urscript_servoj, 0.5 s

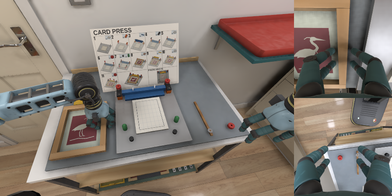R joints 143 91 -133 133 97 -98 -54, 336 -325 153, 0 0 -100, -13 99 0, 70, tips 19 -43 131, 19 43 131, -19 43 131, -19 -43 131. L joints 68 62 -80 122 -104 87 -16, 394 218 30, 0 0 -100, 26 -97 0, 36, tips 18 26 131, 19 -27 131, -19 -26 131, -19 26 131. Torso joints 638. Base. Head 5 50. Camera 129 6 534, 64 6 -77, 9 -100 0
servoj([2.4987, 1.5836, -2.3179, 2.3253, 1.6922, -1.7079, -0.9442]) # right
rq_move(95) # right
set_thumb([0.019, -0.043, 0.131]) # right
set_index([0.019, 0.043, 0.131]) # right
set_middle([-0.019, 0.043, 0.131]) # right
set_ring([-0.019, -0.043, 0.131]) # right
servoj([1.1852, 1.0843, -1.3996, 2.1254, -1.8122, 1.5172, -0.2790]) # left
rq_move(172) # left
set_thumb([0.018, 0.026, 0.131]) # left
set_index([0.019, -0.027, 0.131]) # left
set_middle([-0.019, -0.026, 0.131]) # left
set_ring([-0.019, 0.026, 0.131]) # left
set_torso([0.638])
set_base([0.000, 0.000, 0.0000])
set_head([0.0899, 0.8715])

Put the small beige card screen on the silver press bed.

servoj([1.1841, 1.0849, -1.4003, 2.1250, -1.8142, 1.5145, -0.2798]) # left
rq_move(204) # left
set_thumb([0.018, 0.021, 0.131]) # left
set_index([0.019, -0.021, 0.131]) # left
set_middle([-0.019, -0.022, 0.131]) # left
set_ring([-0.019, 0.022, 0.131]) # left
set_base([0.000, 0.000, 0.0001])
